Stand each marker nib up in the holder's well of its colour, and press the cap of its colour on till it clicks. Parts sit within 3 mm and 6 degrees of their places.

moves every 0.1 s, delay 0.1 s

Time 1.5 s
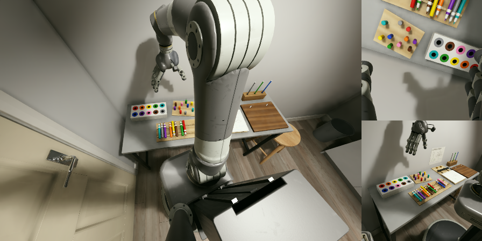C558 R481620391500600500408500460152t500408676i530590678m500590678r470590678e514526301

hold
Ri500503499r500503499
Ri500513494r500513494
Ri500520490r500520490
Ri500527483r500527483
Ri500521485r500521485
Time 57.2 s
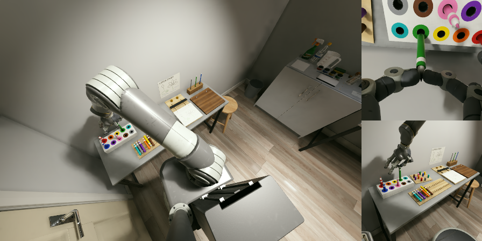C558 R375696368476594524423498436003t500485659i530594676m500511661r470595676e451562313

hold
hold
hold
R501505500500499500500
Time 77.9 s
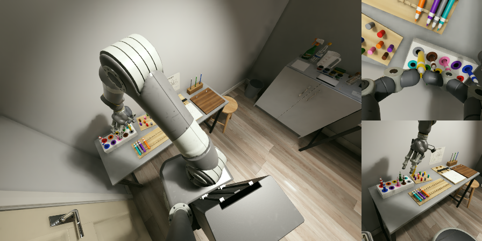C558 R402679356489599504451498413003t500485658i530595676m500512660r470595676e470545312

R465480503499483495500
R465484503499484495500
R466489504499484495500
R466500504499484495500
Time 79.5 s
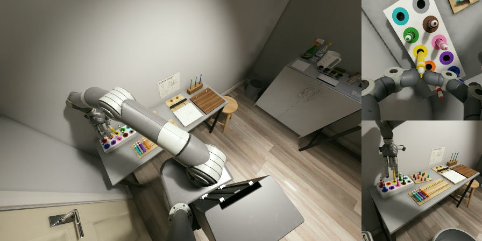C558 R365696360509600500512499401003t500485658i530595676m500512660r470595676e441588321

hold
hold
R500505500501499500500
R501509500501498499500
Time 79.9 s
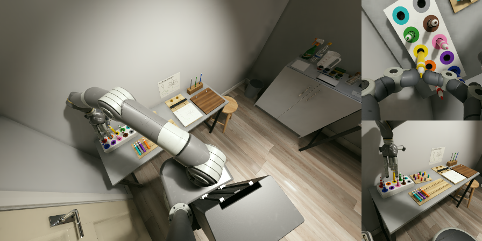C558 R365696360509600500512499401003t500485658i530595676m500512660r470595676e441588321

R501512499
R500513500e496507496
R500516500e497508497
R500520499
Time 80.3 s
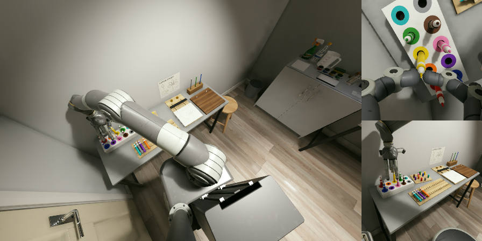C558 R365702360510600501513499401003t500485658i530595676m500512660r470595676e439592320

R500520501501500500500
R500514501t500504497m500493496
R501507500t500502499m500498499
R501502500t500499500m500501500
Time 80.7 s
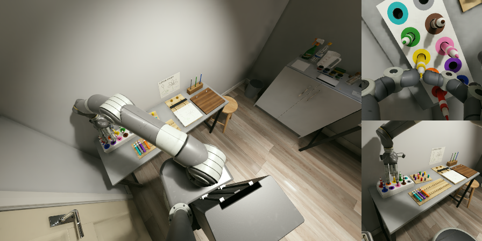C558 R365709360510599501513500401003t500485658i530595676m500512660r470595676e438596321

R500501500t500498500m500502500
Rt500496500m500503500
Rt500498500i500510495m500503500r500510495
Ri500519489r500517491
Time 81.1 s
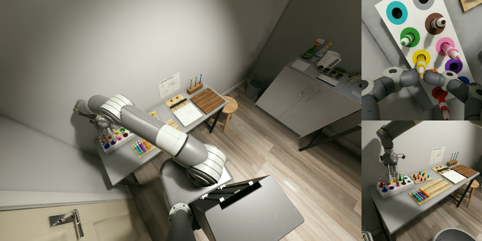C558 R365710360510600502513500401008t500483658i530595676m500514660r470595676e438596321

R501498500i500520488r500520488
R500489500i500518488r500516489
R502481500499501500500i500511492r500512490
R513481498497506498500i500508494r500509493
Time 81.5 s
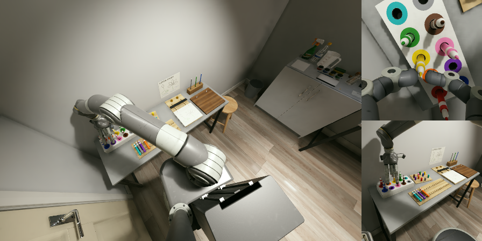C558 R365707360510600501513500401009t500482658i530619662m500515660r470617663e439593321

R525487496495512497500
R531492495494515496500i500503497
R533495495494516495500i500501499r500501499
R534497495494516494500
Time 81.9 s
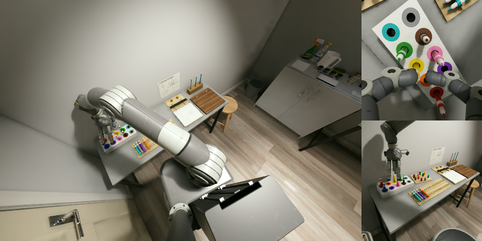C558 R376702358513599492495493400009t500482658i530624658m500515660r470624657e444584324

R534498495493516494500
R534498495493516495500
R534498495494516495500
R534499494494516495500
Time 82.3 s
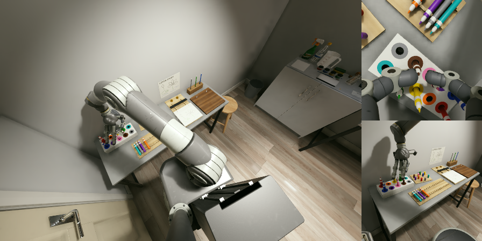C558 R391701355517596479470485406009t500482658i530625657m500515660r470625657e450577327

R534500494493517495500
R534502495493516495500
R534506496493516495500e510495509
R533519495493516495500e507504512
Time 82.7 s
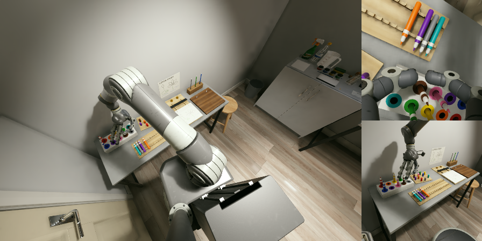C558 R406701352517592466446479418009t500482658i530625657m500515660r470625657e456573332

R531532494494515495500
R528540496495513495500
R523539497496510497500
R517531497497507498500
